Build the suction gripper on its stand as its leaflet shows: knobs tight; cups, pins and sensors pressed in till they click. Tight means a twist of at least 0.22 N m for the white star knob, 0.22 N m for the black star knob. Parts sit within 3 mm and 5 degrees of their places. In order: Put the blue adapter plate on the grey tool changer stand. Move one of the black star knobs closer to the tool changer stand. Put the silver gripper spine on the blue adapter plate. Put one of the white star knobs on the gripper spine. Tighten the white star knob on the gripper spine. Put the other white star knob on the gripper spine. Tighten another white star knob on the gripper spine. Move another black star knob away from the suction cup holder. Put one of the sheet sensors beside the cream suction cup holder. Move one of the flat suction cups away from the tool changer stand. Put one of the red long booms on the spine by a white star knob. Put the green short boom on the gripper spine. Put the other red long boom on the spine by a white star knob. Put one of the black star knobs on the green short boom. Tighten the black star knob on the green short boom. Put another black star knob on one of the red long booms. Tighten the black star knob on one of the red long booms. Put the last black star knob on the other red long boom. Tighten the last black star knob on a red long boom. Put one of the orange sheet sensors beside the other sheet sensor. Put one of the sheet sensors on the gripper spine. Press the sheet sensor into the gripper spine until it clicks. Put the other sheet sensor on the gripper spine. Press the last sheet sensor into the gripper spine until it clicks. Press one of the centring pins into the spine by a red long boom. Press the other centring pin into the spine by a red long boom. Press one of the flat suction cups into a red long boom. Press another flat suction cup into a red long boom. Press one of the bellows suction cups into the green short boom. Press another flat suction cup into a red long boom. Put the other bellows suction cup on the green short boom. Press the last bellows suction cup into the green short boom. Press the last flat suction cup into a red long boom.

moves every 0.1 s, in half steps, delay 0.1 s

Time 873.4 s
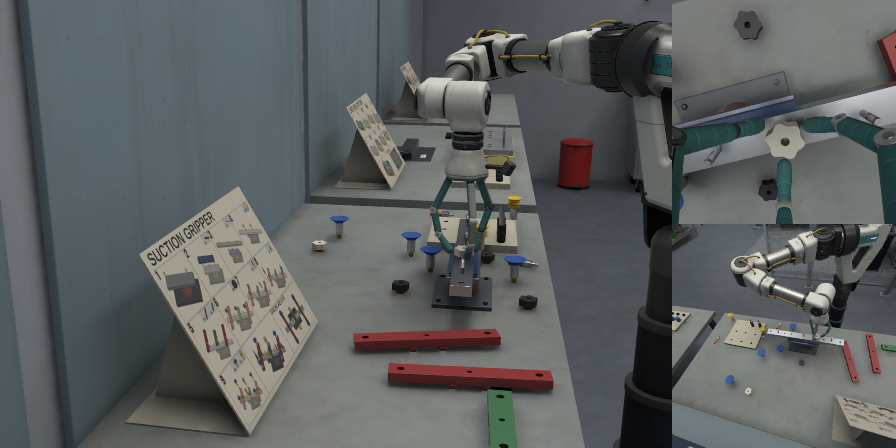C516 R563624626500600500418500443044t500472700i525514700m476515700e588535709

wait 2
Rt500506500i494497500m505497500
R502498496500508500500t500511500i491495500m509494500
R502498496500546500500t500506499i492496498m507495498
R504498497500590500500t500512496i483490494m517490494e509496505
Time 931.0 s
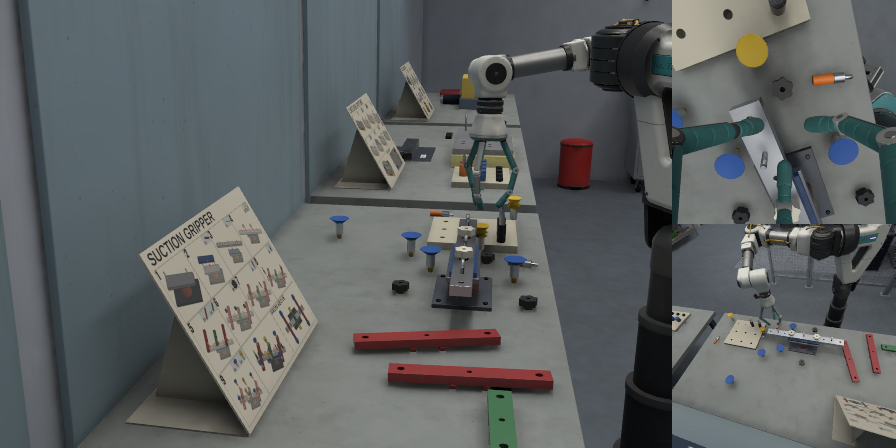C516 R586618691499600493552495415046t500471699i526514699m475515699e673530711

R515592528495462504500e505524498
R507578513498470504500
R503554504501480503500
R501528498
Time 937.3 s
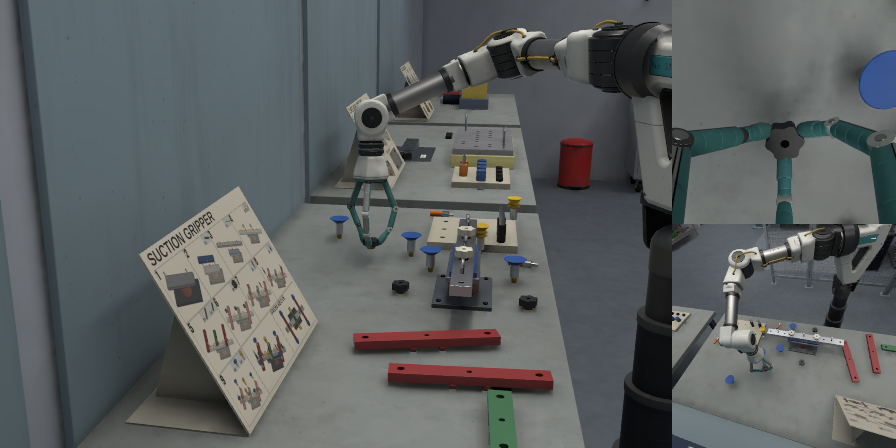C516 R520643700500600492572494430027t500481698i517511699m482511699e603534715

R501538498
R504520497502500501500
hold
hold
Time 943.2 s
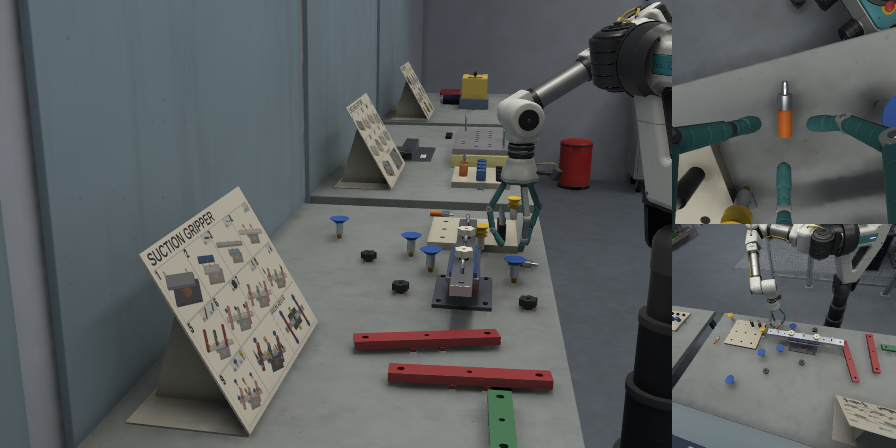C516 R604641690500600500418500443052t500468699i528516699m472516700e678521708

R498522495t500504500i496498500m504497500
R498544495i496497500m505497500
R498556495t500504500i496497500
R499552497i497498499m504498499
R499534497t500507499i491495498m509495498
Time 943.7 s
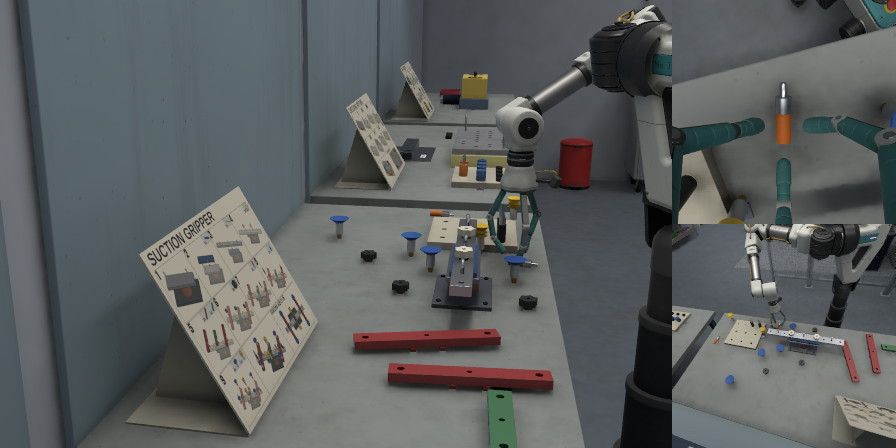C516 R604647689500600500418500443043t500472699i524514699m476513700e675523709

Rt500501500i498499500m502499499
Ri502501501m498502501
R499500497m495503501
hold
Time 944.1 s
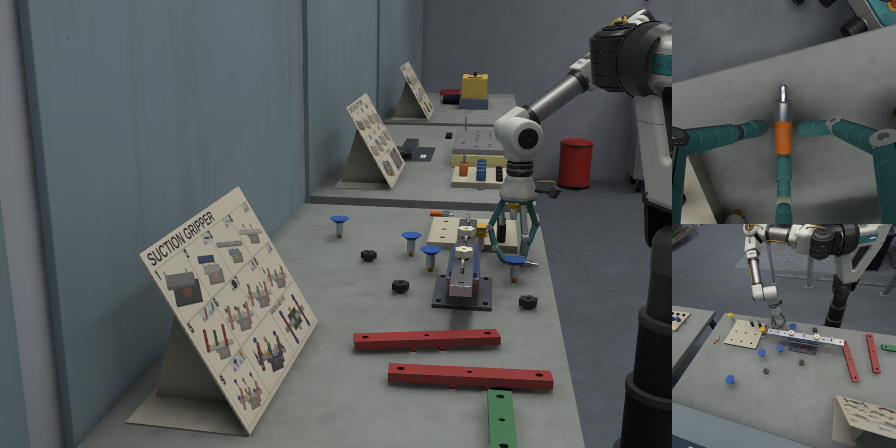C516 R604651690500600500418500443035t500474699i520512699m480511699e673525711

hold
hold
Rt500503501i496498501
hold
Rt500504501
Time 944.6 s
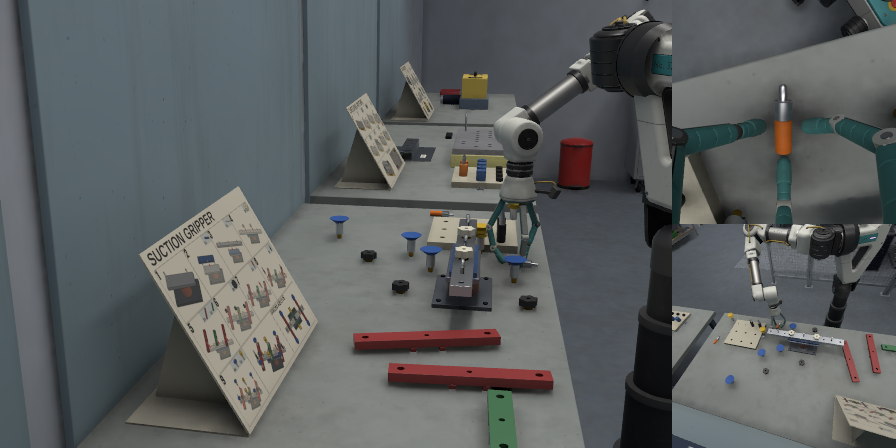C516 R604651690500600500418500443039t500474699i522513700m477513699e672525711

Rt500505500i495497500
Rt500506500i495497500
Rt500506500i495497500
Rt500506500i495497500
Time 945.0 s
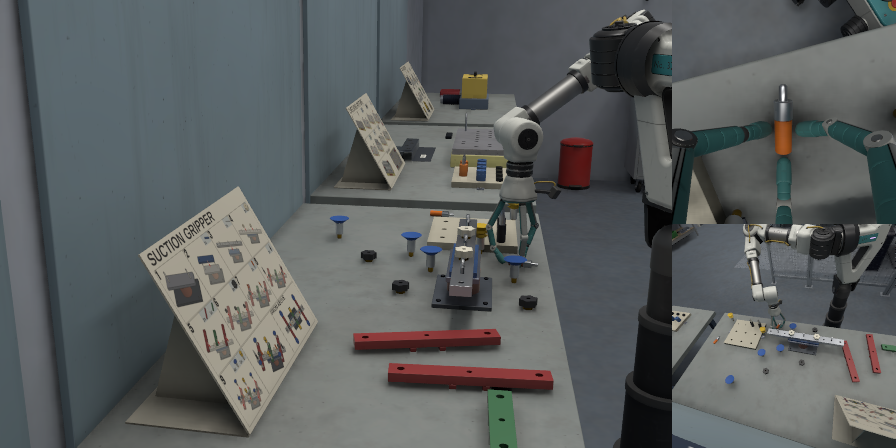C516 R604651690500600500418500443030t500481700i516509700m477513699e672525711

Ri494497499
Rt500505499i494497499
Rt500506498i494496499
Rt500508497i494494498
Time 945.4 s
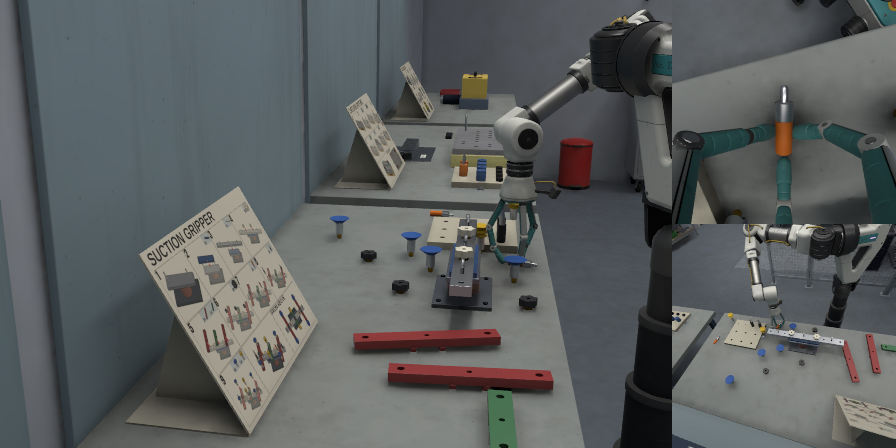C516 R604651690500600500418500443025t500485700i512508701m477513699e673525711

Rt500508497i494492497
Ri494490497
Rt500507498i495489497
R499496497
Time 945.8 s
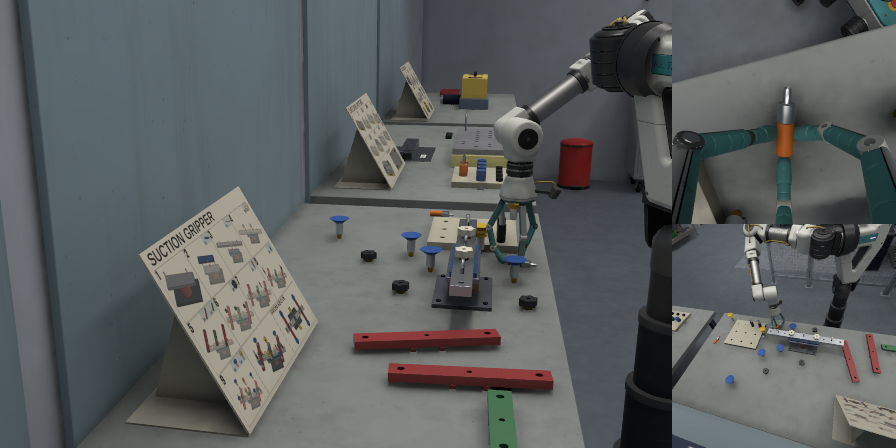C516 R604651690500600500418500443023t500487699i511509701m477513699e673525711

R499490497e504506497
R501478498
R499464497
R500456496
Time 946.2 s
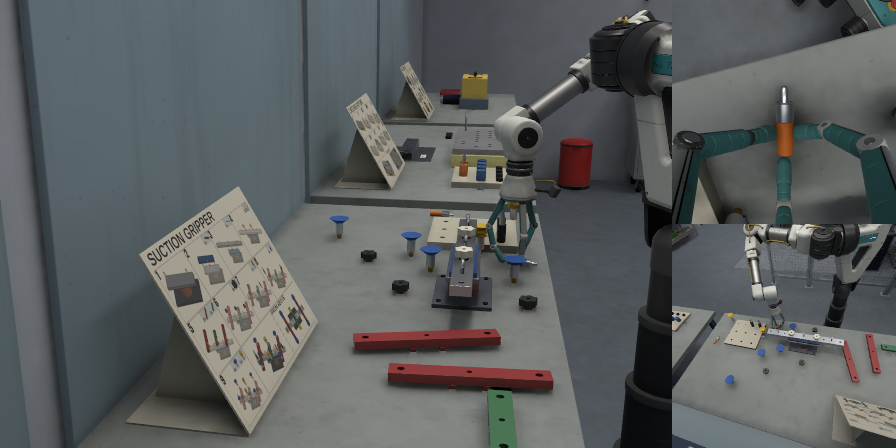C516 R604650690500600500418500443024t500487699i513508701m477513699e674525710

R500454496
R499464497
R499478497
hold
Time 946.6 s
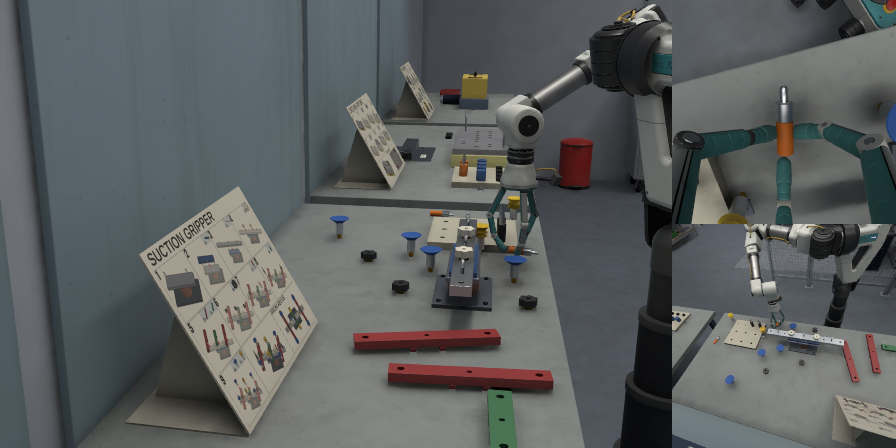C516 R604643689500600500418500443024t500487699i513508701m477513699e676522709

hold
R499496497
hold
R499492497
R498470499
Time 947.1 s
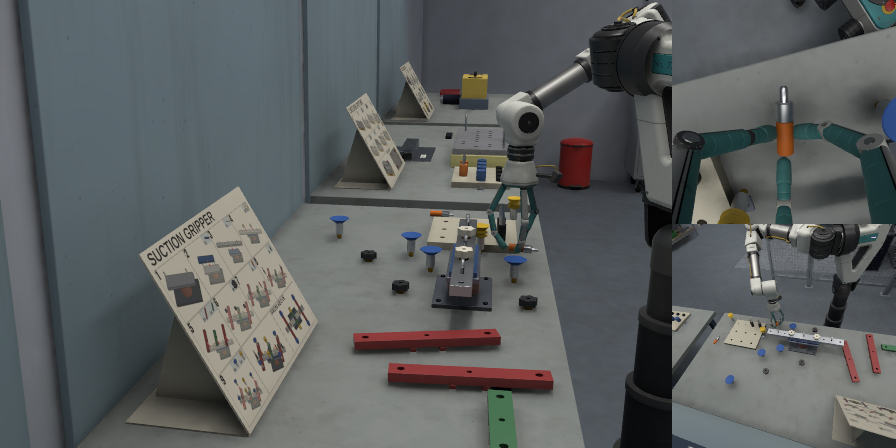C516 R604642689500600500418500443024t500487699i513508701m477513699e677521708

R497442501e521480486
R485412512e520474483
R469398527e513474488
R442412551499502497500e479488510
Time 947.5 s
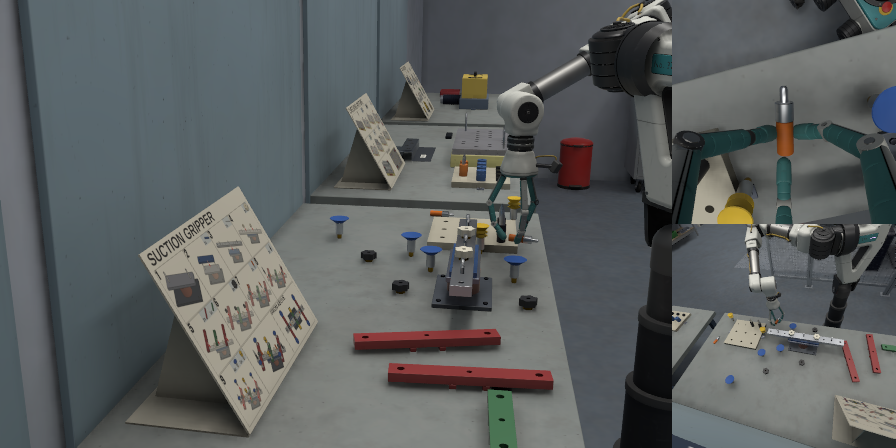C516 R603635690500600500418500443024t500487699i513508701m477513699e680518706

R421440572e452504527
R406474587e428518540
R400498591e413526543
R397512589e407530542
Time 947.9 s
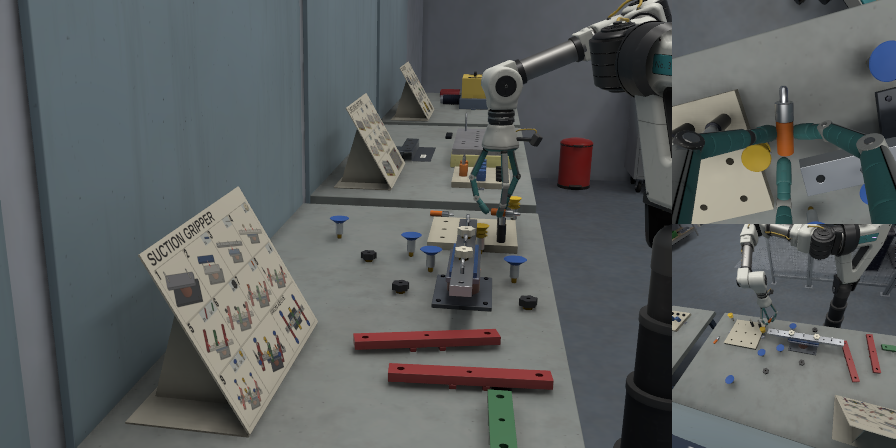C516 R593623701501600499417501444024t500487699i513508701m477513699e674517709

R394518585e397532540
R391520582502502501500e392532535
R389520578e391530530
R386518574e384530524
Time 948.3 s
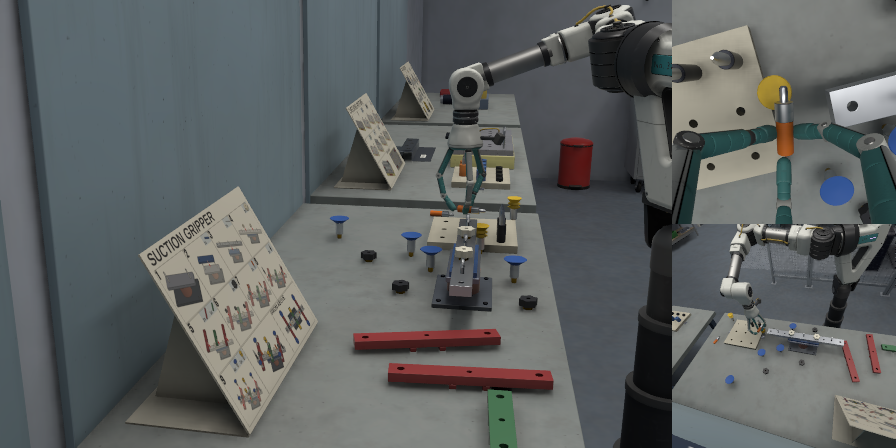C516 R575626716502600499417501444024t500487699i513508701m477513699e658522716

R384518569e378530519
R384520564e375528513
R389524560502502501500e376528506
R399534554e381528500
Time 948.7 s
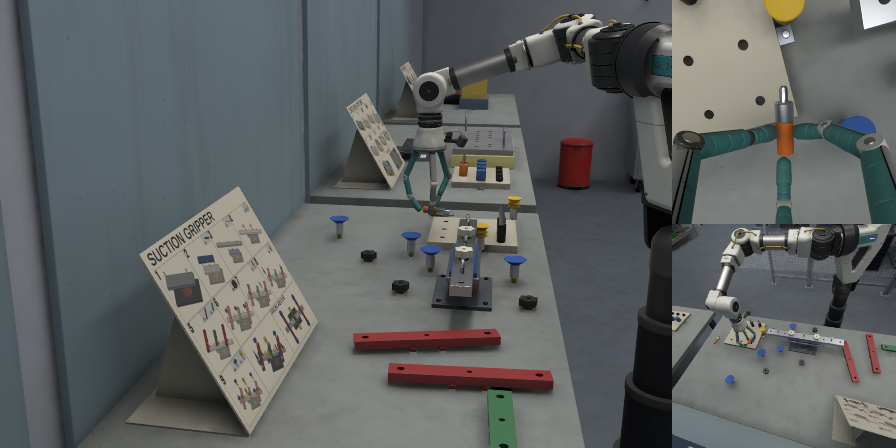C516 R556630728502600498417501444024t500487699i513508701m477513699e639527719

R413544548
R439558532502500501500
R466566519
R487568507
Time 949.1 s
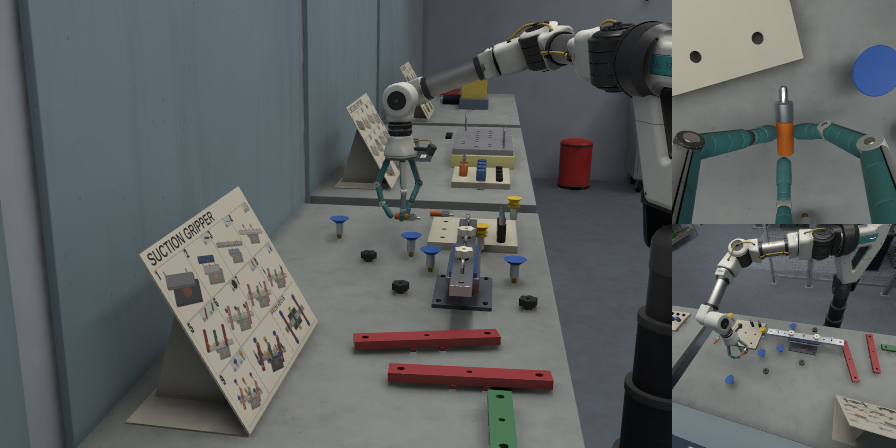C516 R540637737502600498416501445024t500487699i513508701m477513699e620531719

R497562501
R501550498
R503534499
R504518497
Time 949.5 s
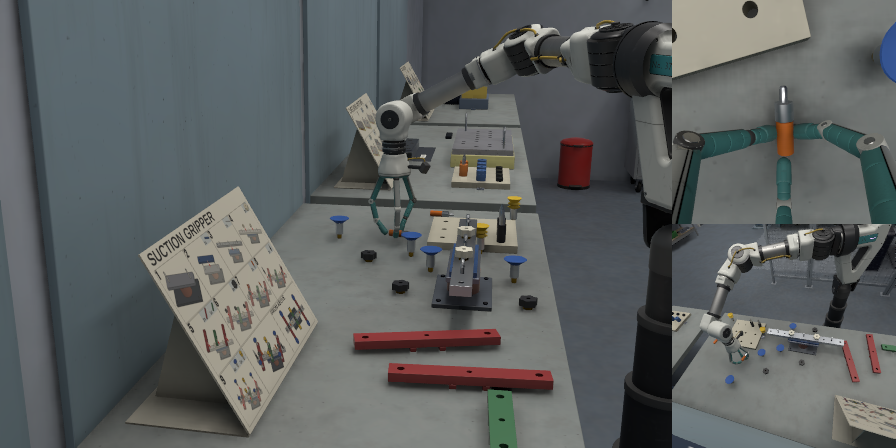C516 R538649738502600499417501445024t500487699i513508701m477513699e613533718

hold
hold
hold
R504498497
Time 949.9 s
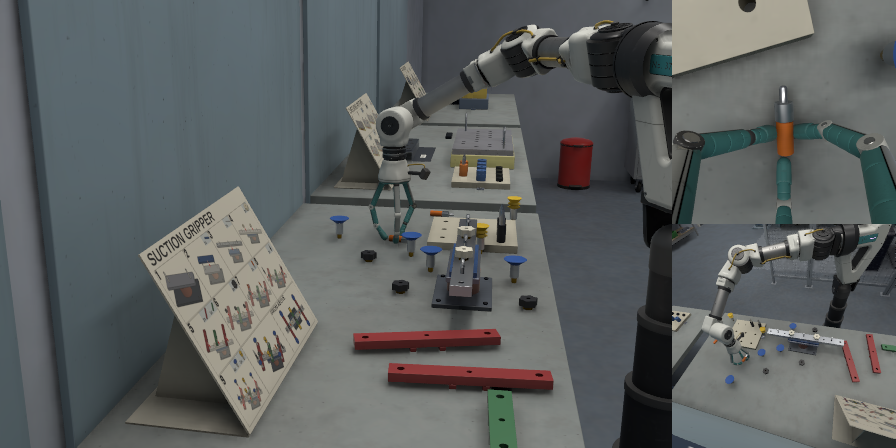C516 R538651738502600499417501445024t500487699i513508701m477513699e612533717

Rt500500501i496497499
R504496497t500500501i499499500
Rt500500499i501500500
Rt500500499i502501500m499501500
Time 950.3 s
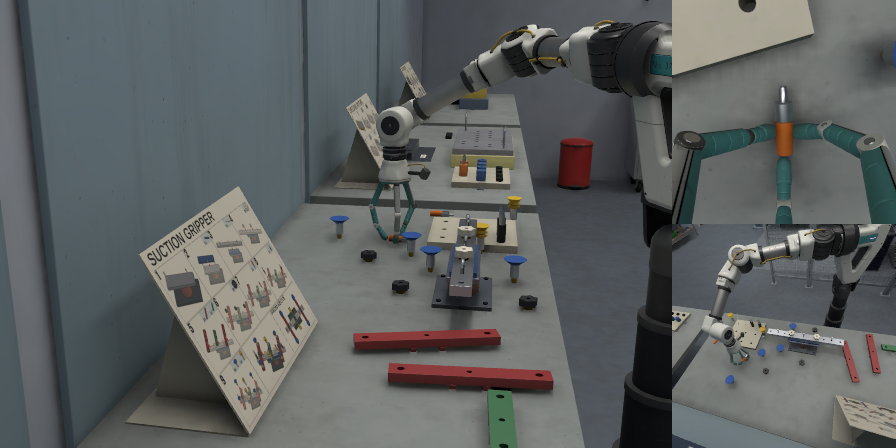C516 R538651738502600499417501445025t500485700i513509701m477513699e612533717

Rt500499499m498501500
Rt500498500i502501500m497502500
Rt500492500i506503499m495503500
R502496496t500490500i510505499m495503500
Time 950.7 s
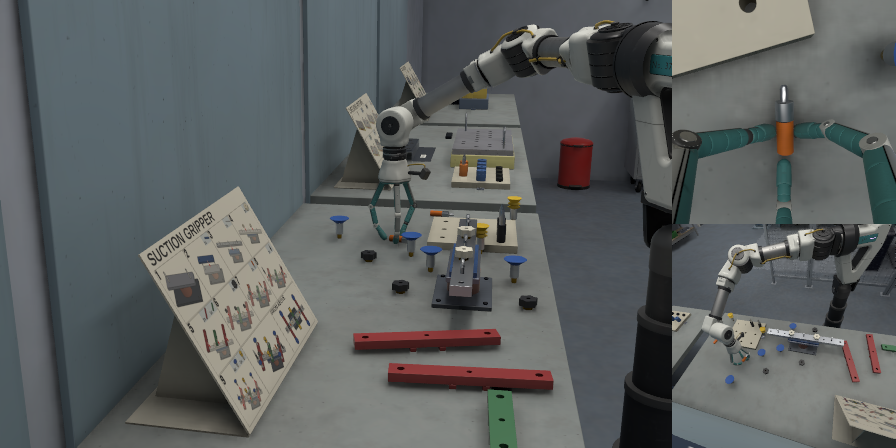C516 R538651738502600499417501445029t500484699i515510701m475515699e612533717

Ri507503499m497502500
Rt500497500i503501499m501500500
Rm502498500
R506494496m503498500
Rm504498500
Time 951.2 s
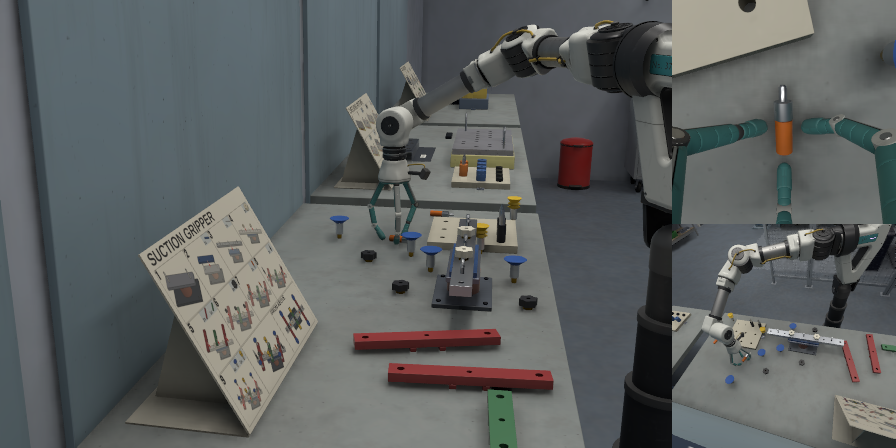C516 R538651738502600499417501445043t500475699i522513700m472516699e612533717

Rm504498500
Rm504498500
hold
hold
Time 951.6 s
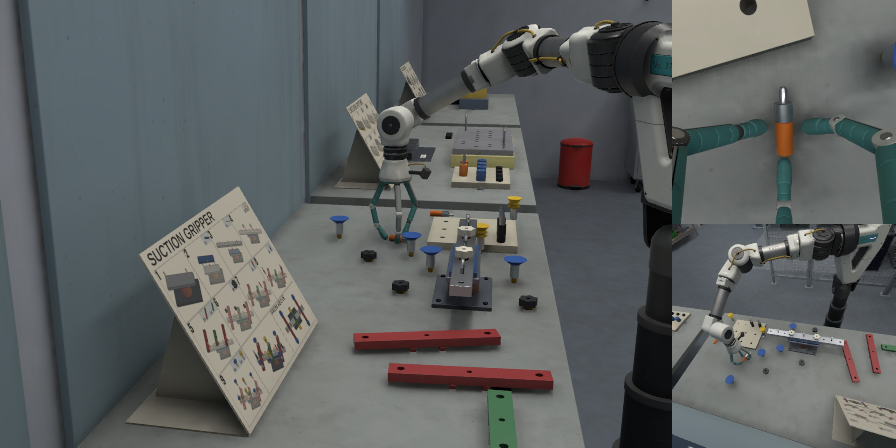C516 R538651738502600499417501445039t500475699i522513700m477514699e613533717

R504470497t500497500i502501500m498501500
R505444496500498500500t500491500i507504500m492504500
R505412485500494500500t500487500i511506500m489506500
R512400468500490500500
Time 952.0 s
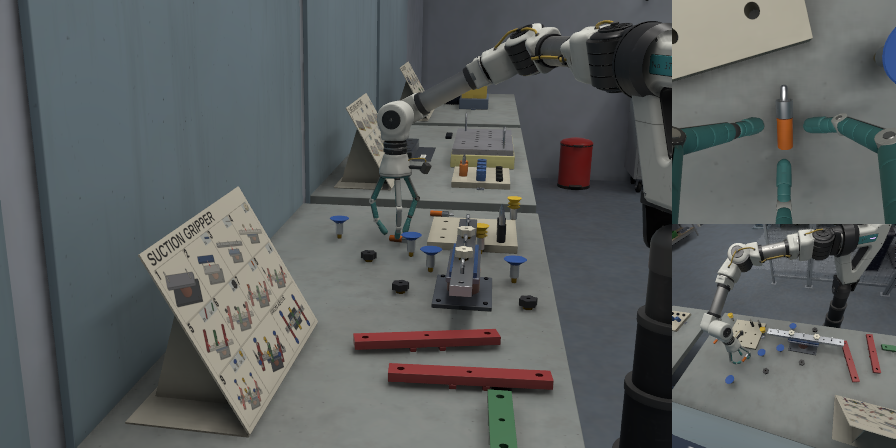C516 R538646738502600499417501444049t500468699i526515700m473515700e615532718

R519412436500486500500e552492508
R527438406500486500500t500499500
R533464382500486500500
R535482374500486500500
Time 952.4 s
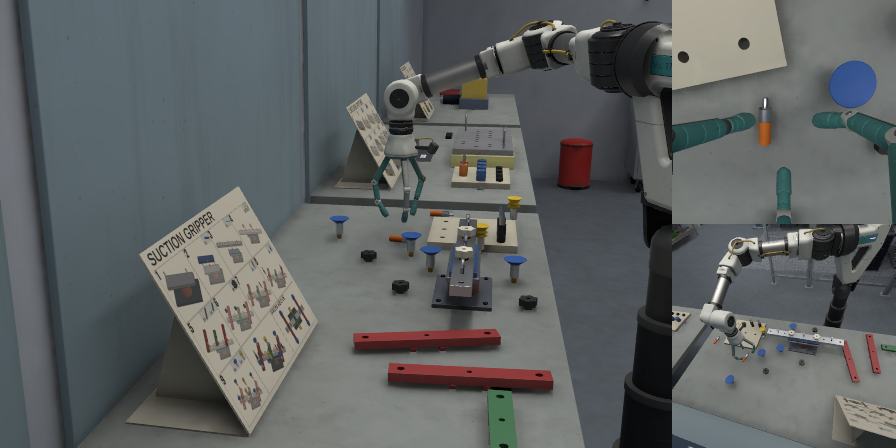C516 R541633727501600499421501439064t500461699i533519700m467519699e624530719

R537492371500486500500e526498502
R537496371500486500500
R537498371500488500500
R537498371500488500500
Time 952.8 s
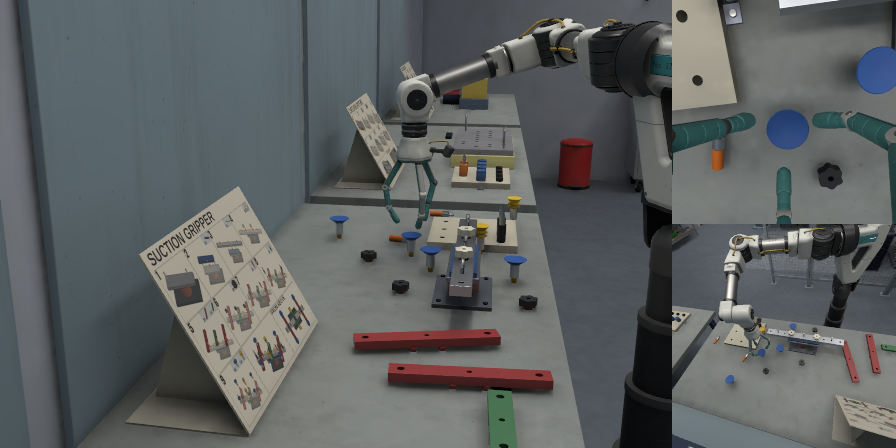C516 R547632706501600500426501432064t500461699i533519700m467519699e630529719

R535500374498488499500
R533504382498488499500
R527510406498490499500e482506500
R520514434499492502500e485508499
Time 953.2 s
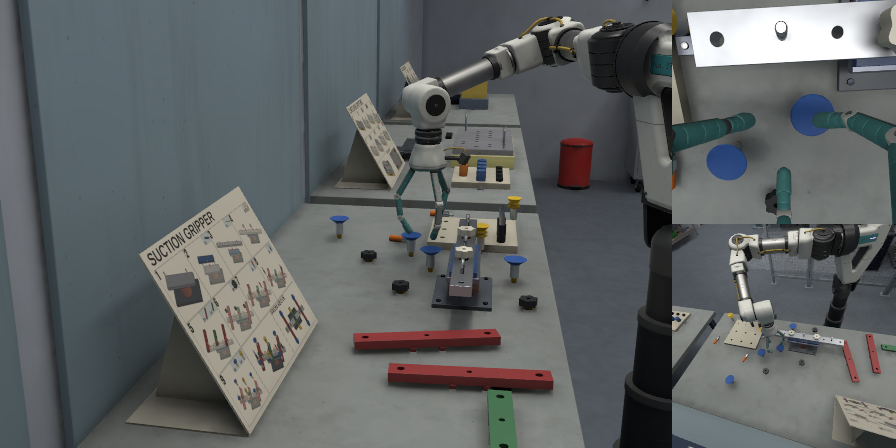C516 R553632686501600501431501428064t500461699i533519700m467519699e629528719

R513512462e494508499
hold
R504502493498498499500
hold
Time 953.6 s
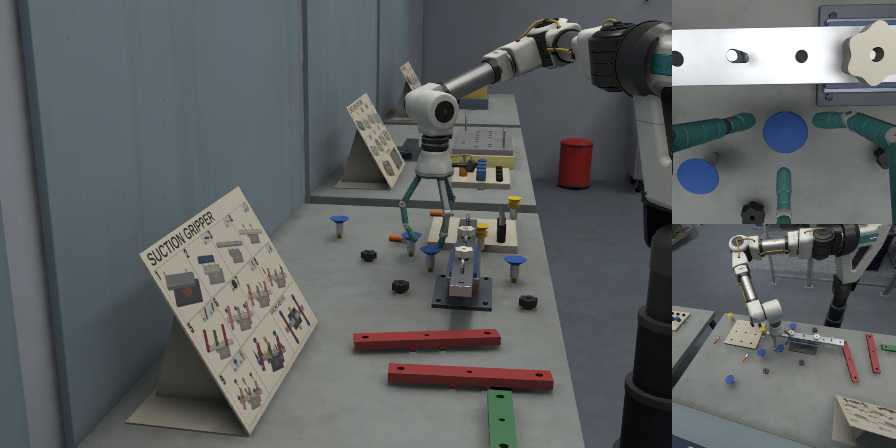C516 R554635680500600500433500426064t500461699i533519700m467519699e627529719

hold
hold
R501516498
R499534497
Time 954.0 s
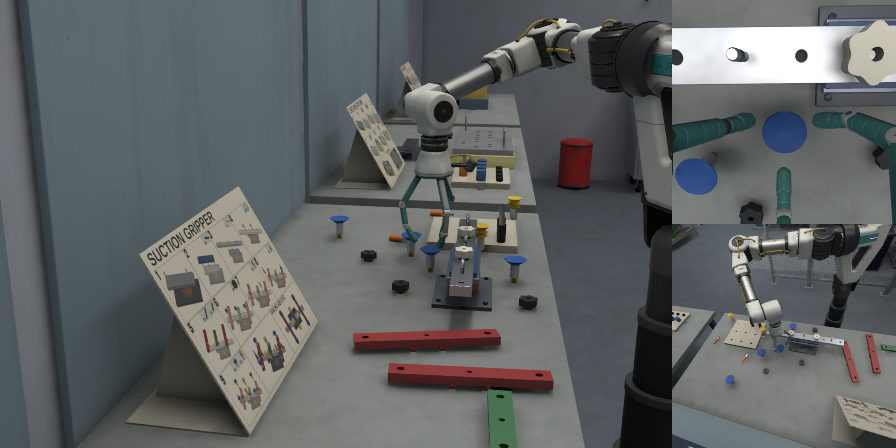C516 R554635680500600500434500425064t500461699i533519700m467519699e627529719

R499548497
R499552497
R502548496
R503540499
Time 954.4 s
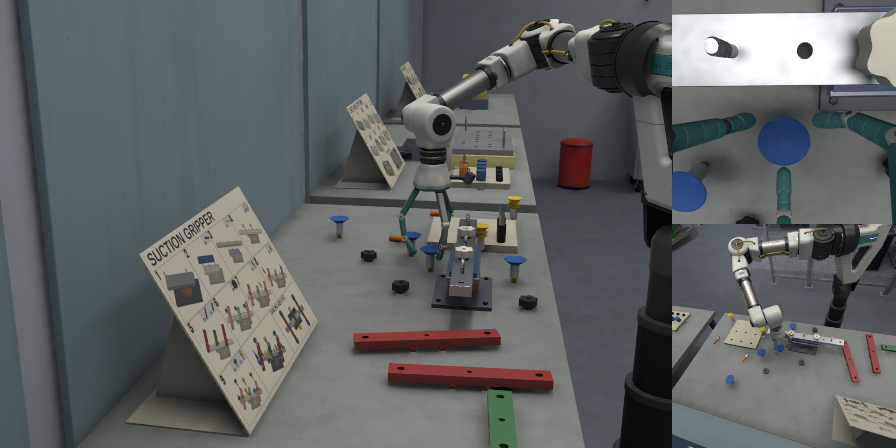C516 R554643680501600500434500425064t500461699i533519700m467519699e623530719

R504526497
R501512498
hold
hold
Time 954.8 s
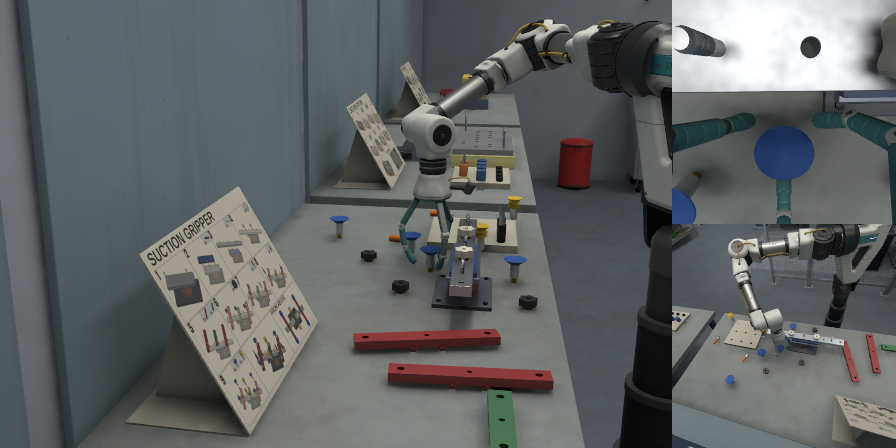C516 R554647680501600500434500425064t500461699i533519700m467519699e620530719

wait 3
R503498499
hold
hold
Rt500505500i495497500m505497500
Rt500511500i490494500m510495500
Rt500512500i489494500m510494500
Rt500512500i489494500m510494500
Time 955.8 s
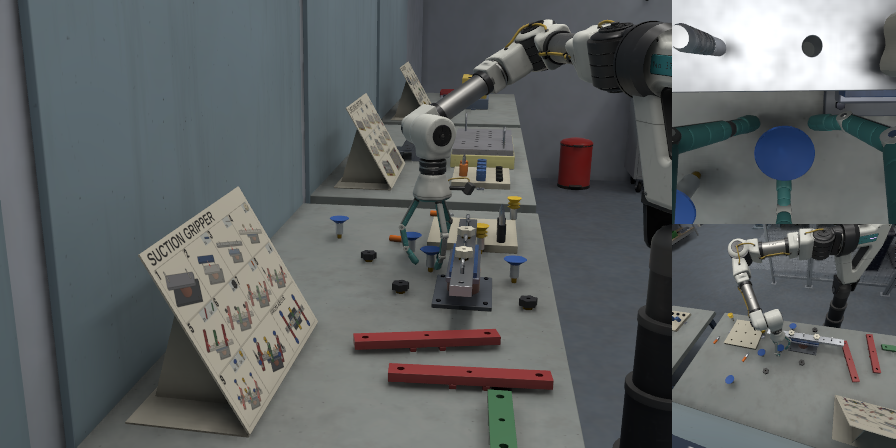C516 R554648680501600500434500425049t500469699i527515700m473515699e620530719

Rt500512500i489494500m510494500
Rt500512500i489494500m510494500
Rt500502499i497498499m503498499
Rt500507498i490494497m510495497
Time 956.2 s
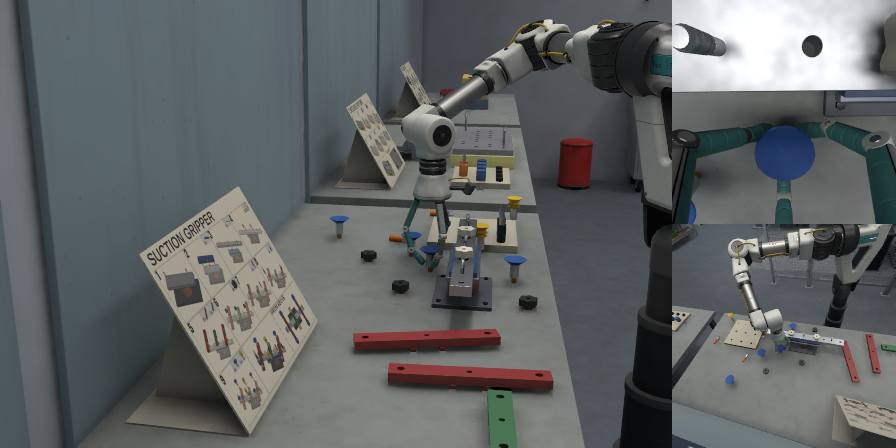C516 R554648680501600500434500425019t500484699i514508700m486508699e620530719

Rt500513496i484490494m516491494
Rt500516495i481489493m519489493
hold
Ri482489492
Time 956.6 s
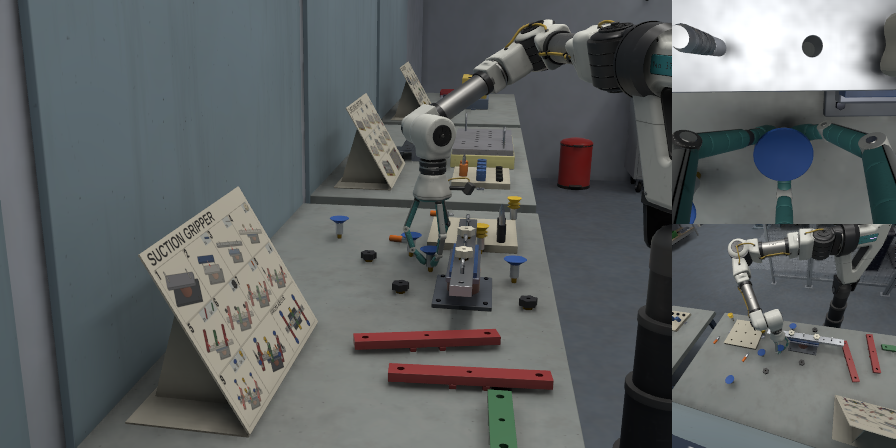C516 R554648680501600500434500425014t500486698i511507699m488507698e620530719

R501486498i481489492m518489493
R501466498t500514495m519489492
R502450496i481489491
R504446497
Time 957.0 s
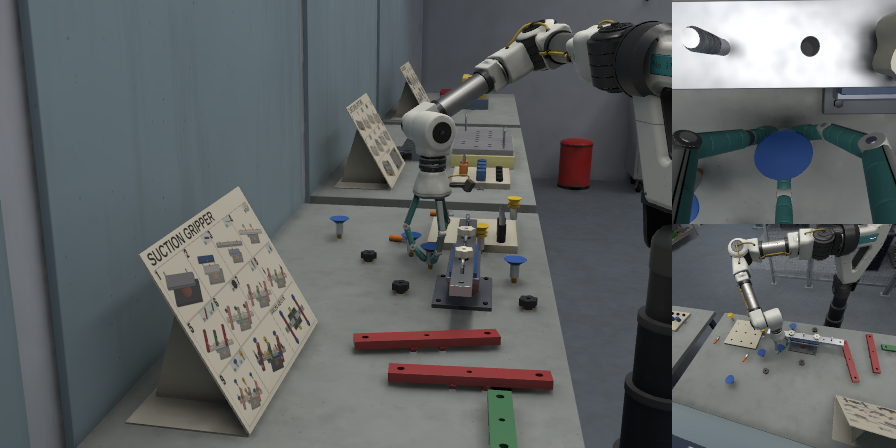C516 R554645680500600500434500425013t500487698i511507699m489507698e621530719

R504458497
R503474499
hold
hold
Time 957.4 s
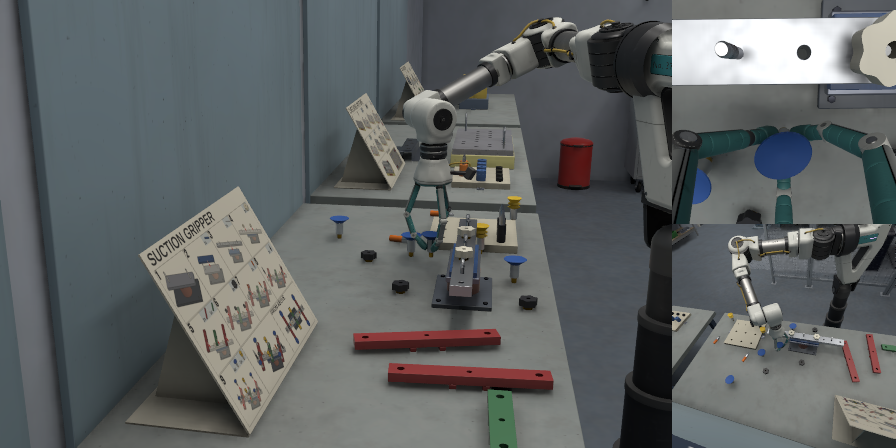C516 R554639680500600500434500425012t500487698i510506698m489506698e625529719

hold
R477502493502482501500
R449506485502462501500
R421514480503440504500
R409520476503430504500
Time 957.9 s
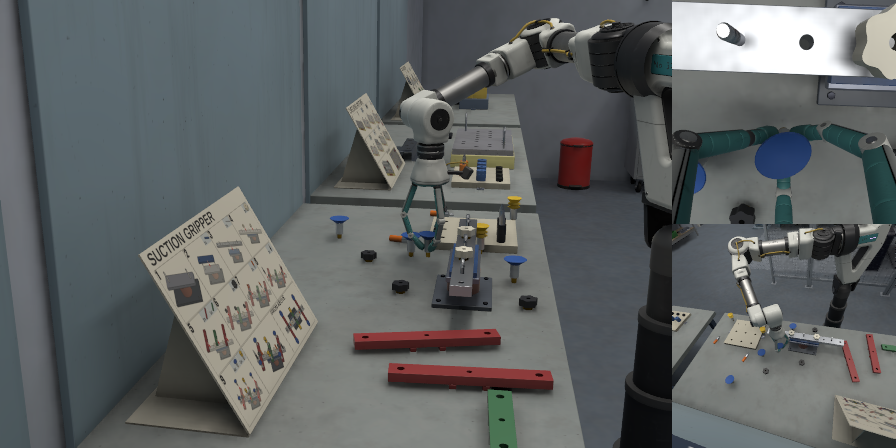C516 R551639679500600500440500420012t500487698i510506698m489506698e621529719

R425530480503434504500
R449538485503448504500
R477536493501468503500
R491528495
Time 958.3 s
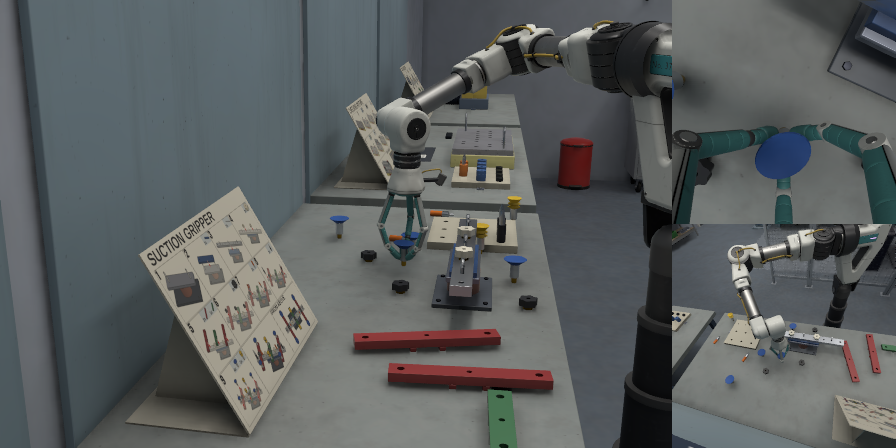C516 R537644676499600501473501404012t500488698i510506698m489506698e608533716

R501514498t500513496m519491492
R504506497
hold
hold
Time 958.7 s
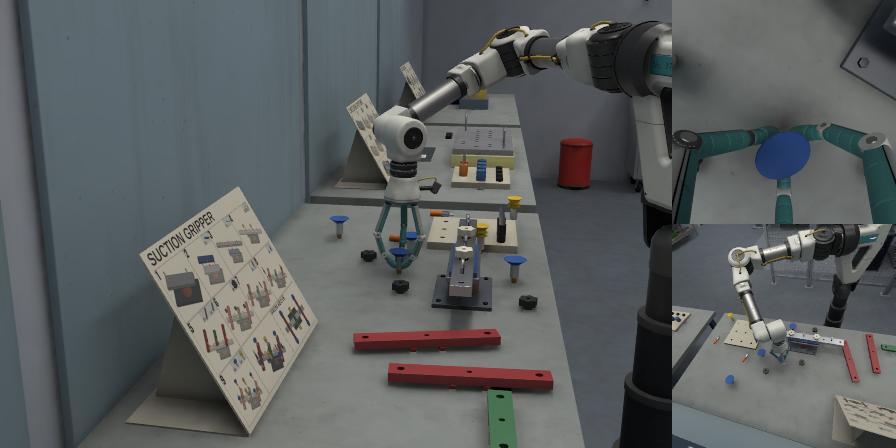C516 R536648676498600501479501402012t500488698i510506698m489506698e605533716

Rt500506498i490494496m510496496
R504498497t500500499i500500501m500500501
R504496497t500499500i501501500m499500500
Rt500499500i501501500m499501500
R503494499t500498500i501501499m499501499
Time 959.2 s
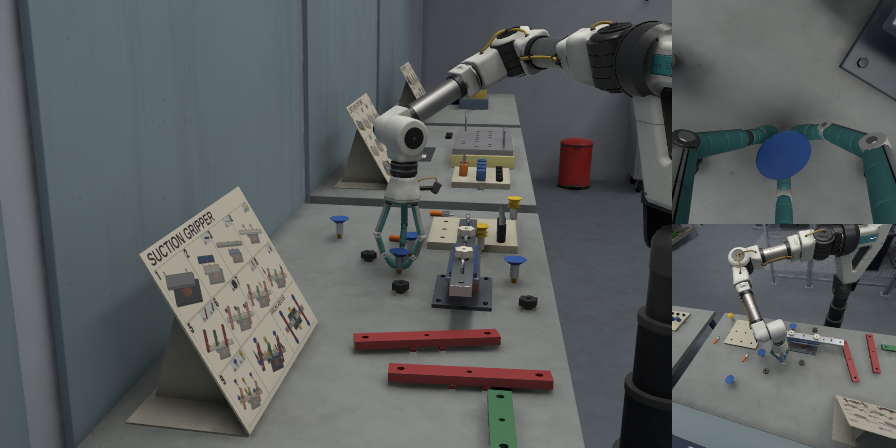C516 R536648676498600501479501402015t500486698i512507699m488507699e606533716

Rt500498500i502501500m498501500
Rt500490501i509505500m491505500
Rt500485501i514507501m487507501
Rt500481501i517509501m483509501
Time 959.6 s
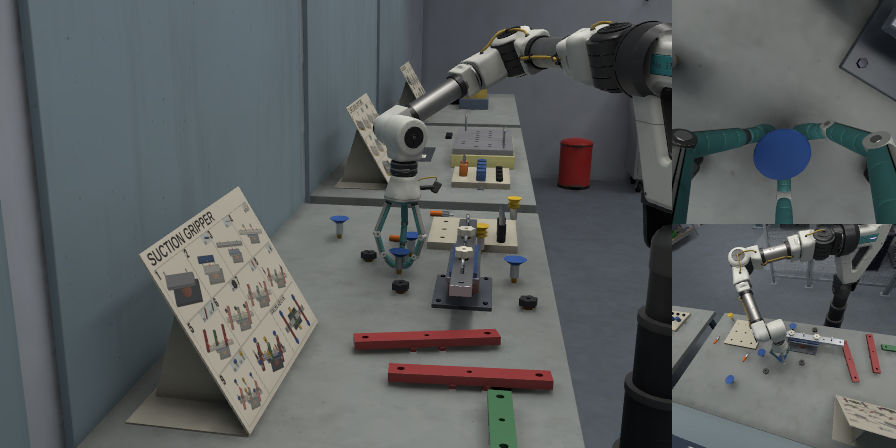C516 R536647676498600501479501402023t500482698i515509699m485509698e606533716

Rm488507501
hold
hold
Ri501501500
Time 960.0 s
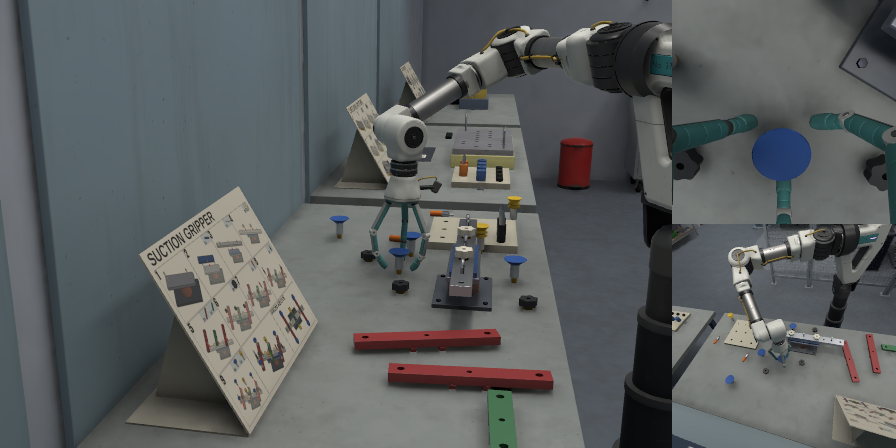C516 R536647676498600501479501402060t500463699i531518700m468518700e606533716

R504480497t500494501i505503500m495503500
R504454497i506504500
R502422496t500495500i505503500
R501396498m498501500
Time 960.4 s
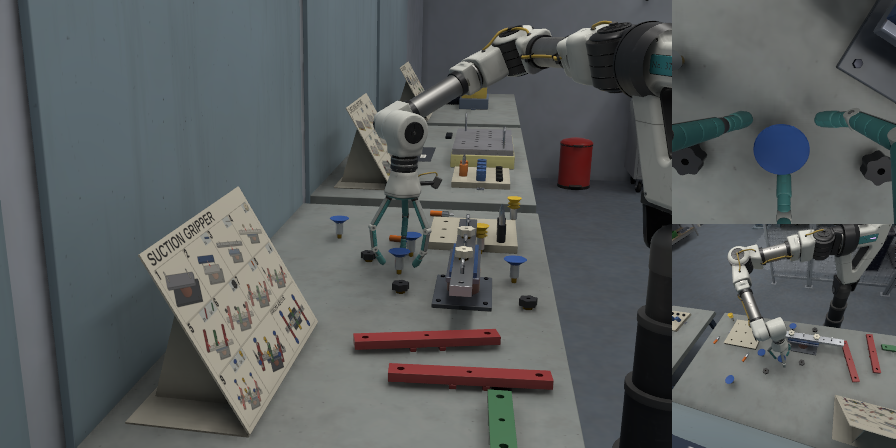C516 R536643676498600501479501402071t500458700i536521700m464521700e607533716

R501380498
R503372499e534496508
R504382497
R504404497
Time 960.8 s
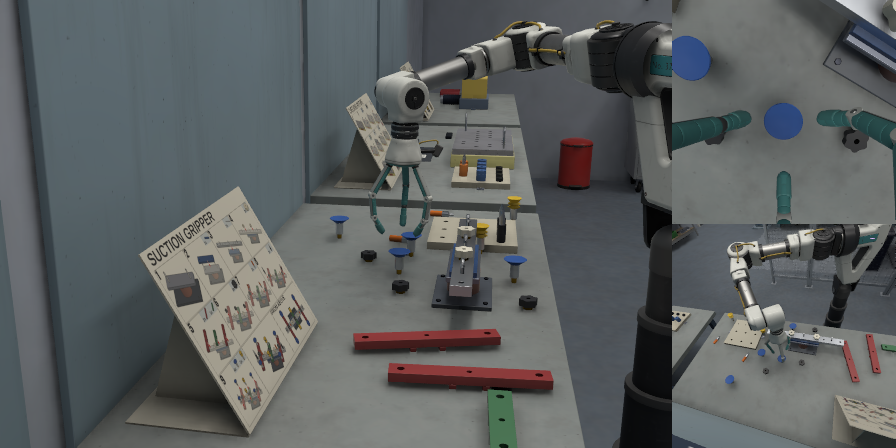C516 R536624676497600501479500402073t500457699i537522699m463521700e613530717

R504434497
R501464498
hold
hold
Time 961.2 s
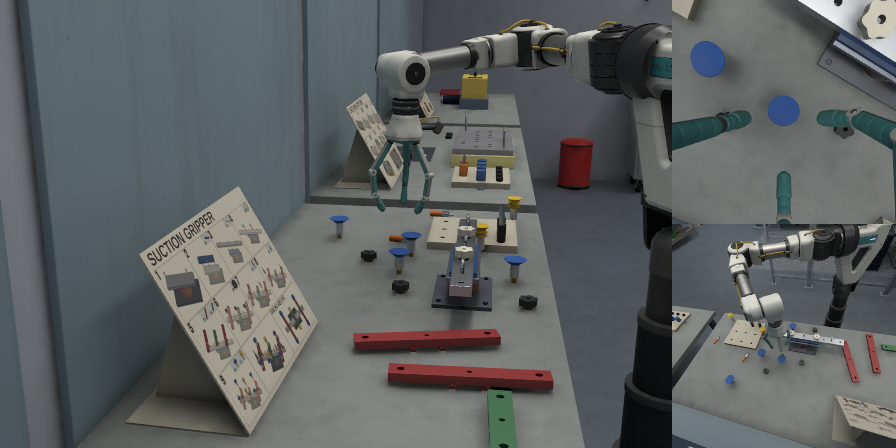C516 R536614676497600501479500402073t500457699i537522699m463521700e615530718

hold
hold
B498504500
B494515501
B488529501
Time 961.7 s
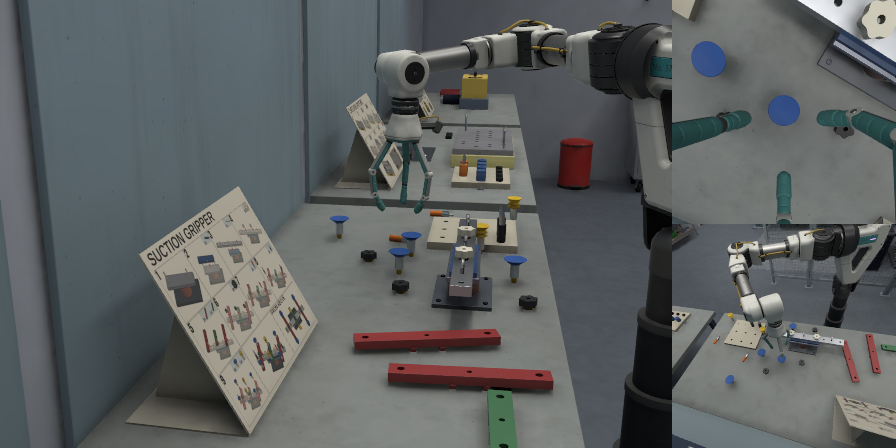C516 R536614676498600501479500402073t500457699i537522699m463521700e615530718

B483542501
B480549502
B479551502
B480546501
